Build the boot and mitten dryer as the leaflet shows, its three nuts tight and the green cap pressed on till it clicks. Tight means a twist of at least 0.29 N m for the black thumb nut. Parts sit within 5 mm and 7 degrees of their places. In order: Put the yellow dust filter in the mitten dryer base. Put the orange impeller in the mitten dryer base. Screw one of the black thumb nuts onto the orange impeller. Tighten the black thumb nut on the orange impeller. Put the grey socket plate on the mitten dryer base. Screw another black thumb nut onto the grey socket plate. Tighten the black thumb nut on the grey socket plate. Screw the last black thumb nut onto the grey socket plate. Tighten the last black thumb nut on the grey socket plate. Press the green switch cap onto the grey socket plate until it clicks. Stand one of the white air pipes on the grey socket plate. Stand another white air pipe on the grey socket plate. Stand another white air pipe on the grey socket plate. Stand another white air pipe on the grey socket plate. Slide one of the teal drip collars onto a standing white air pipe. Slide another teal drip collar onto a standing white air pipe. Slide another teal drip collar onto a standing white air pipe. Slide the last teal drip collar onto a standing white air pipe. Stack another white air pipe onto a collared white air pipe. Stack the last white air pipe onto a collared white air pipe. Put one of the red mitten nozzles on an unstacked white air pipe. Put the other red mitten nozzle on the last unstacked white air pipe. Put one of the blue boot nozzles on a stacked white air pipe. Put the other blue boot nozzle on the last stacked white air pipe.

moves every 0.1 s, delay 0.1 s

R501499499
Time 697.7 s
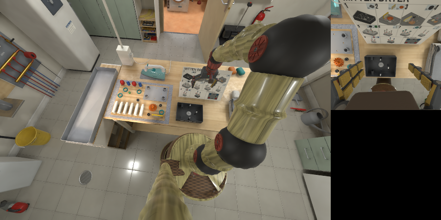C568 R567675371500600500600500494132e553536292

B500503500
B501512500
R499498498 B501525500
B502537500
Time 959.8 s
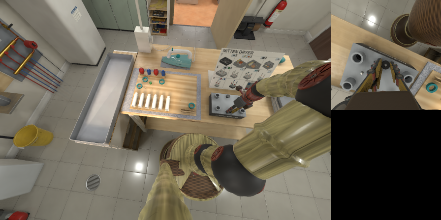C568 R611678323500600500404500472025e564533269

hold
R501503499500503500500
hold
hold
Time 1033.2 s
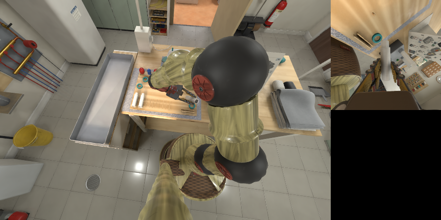C568 R544657334582557494537455581029e523537281

R538490494485493487500
R538490494485494487500
R539490494484495487500
R539491494483495487500
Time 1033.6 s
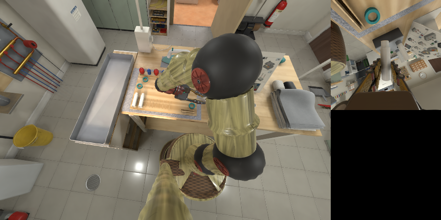C568 R557654333590543491525467591029e524538285

R538492494483496487500
R538493493483496487500
R541494493483497488500
R543496493484498489500
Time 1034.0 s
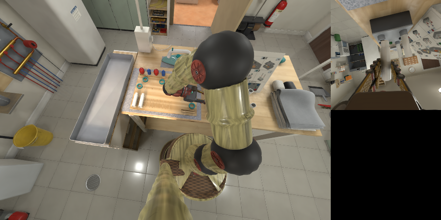C568 R572651330596524488516486598029e525541291

R541499494488499491500
R534505494492499494500
R522511496
R511514497
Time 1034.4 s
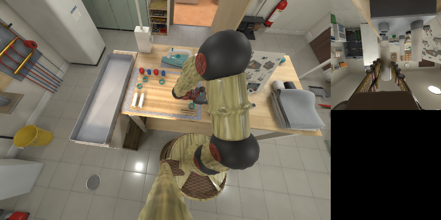C568 R587652328598512486514500599029e529547300

R503510498
R501504499
hold
hold
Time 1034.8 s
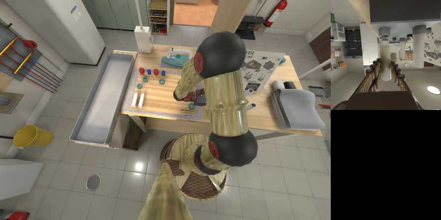C568 R588655328598512486514500599029e529549303

hold
hold
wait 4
R503505498
R504510498499500499500
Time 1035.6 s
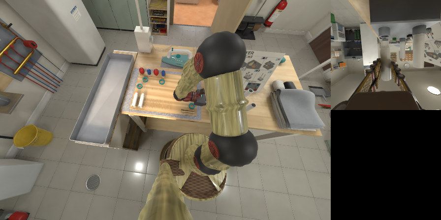C568 R588655328598512486514500599029e529549303

R503514498
R502513499
R501512499
R502511498
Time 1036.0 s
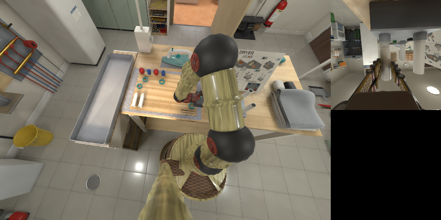C568 R589661328598511486514501599029e528554308

R501506498
R501502498
hold
hold
R501499499500500500514
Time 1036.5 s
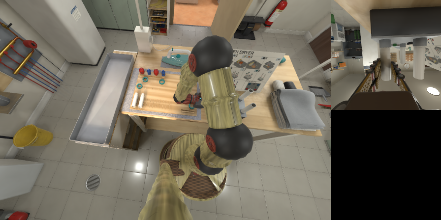C568 R588664328598511486514500599029e528555309

hold
hold
hold
hold
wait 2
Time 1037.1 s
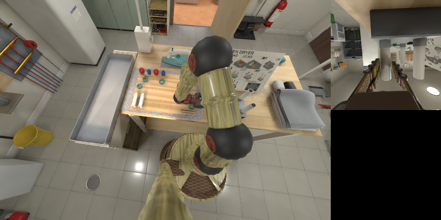C568 R588664328598511486514500599044e528555310

hold
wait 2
R490496500
R480493502501500501519
R472492503503500503500
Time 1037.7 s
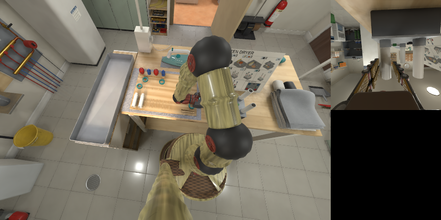C568 R584663328598511487514500599043e525555308

R474494503507501505500
R480497502512502508500
R487500503515504511500
R491502503516504513500
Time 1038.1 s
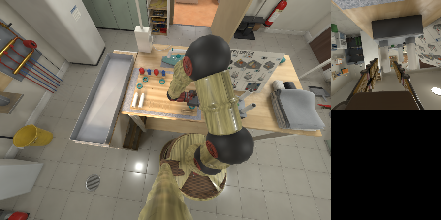C568 R576662330596523487516488598055e524549301

R491502503516505513500
R490502502516505513500
R490503502516506513500
R490504502516507513500
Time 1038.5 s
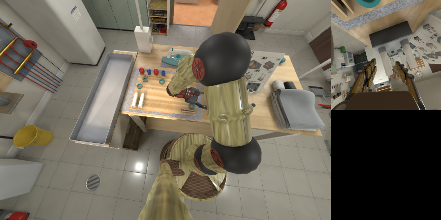C568 R572663331591540488525472593062e526544295

R491503503515508513500
R491503503515508513500
R491503503514509513500
R491504503514509513500
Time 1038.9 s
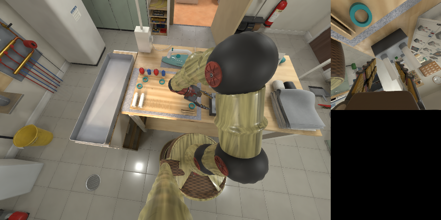C568 R568665333581557489540459582062e531539287

R491504503514510513500
R491504503513510513500
R491504503512511513500
R491504503512511513500
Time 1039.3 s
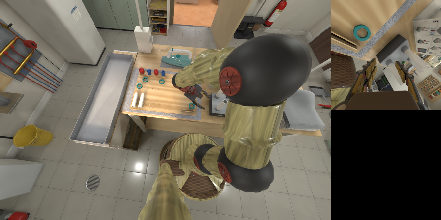C568 R564667335568572491558453566062e535535280

R491504503511512513500
R491504503511512513500
R491505504510513514500
R491505503509513514500
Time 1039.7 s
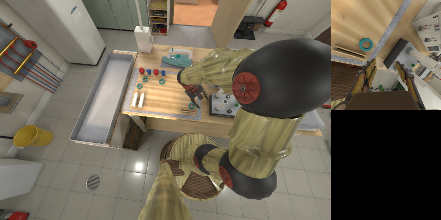C568 R559670337551586493578457545062e539533273

R491505503509513514500
R491504503509513513500
R491505502508514513500
R492505502506515514500
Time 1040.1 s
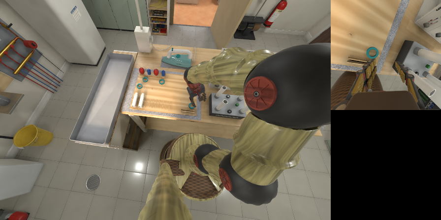C568 R555673338533594496592469524062e542531270

R492506503506515514500
R493506503505514514500
R493507502505514514500
R493508502504514514500
